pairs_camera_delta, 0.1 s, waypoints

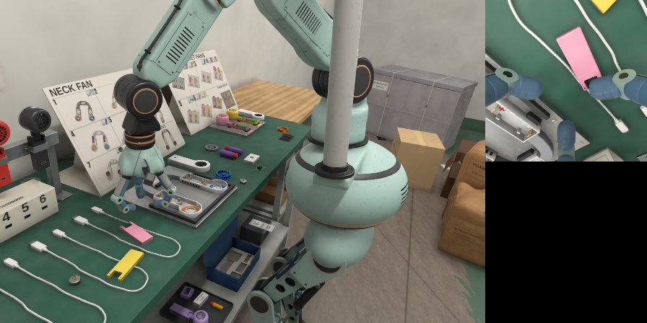R -223 98 779, -9 89 44, -99 -12 5, 47, tips 0 -32 133, 27 15 133, -27 16 132. Base. Camera 1315, 8 -90 -44

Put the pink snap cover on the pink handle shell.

position x=-9 y=+11 z=-24 rotation rx=-0.6 ry=+2.3 rz=+1.4 grip=+1 thumb thumb_x=+0 thumb_y=+0 thumb_z=+0 index index_x=+0 index_y=+1 index_z=+0 middle middle_x=-1 middle_y=+0 middle_z=+0 | base forward=+0 left=+0 turn_left=+0.0
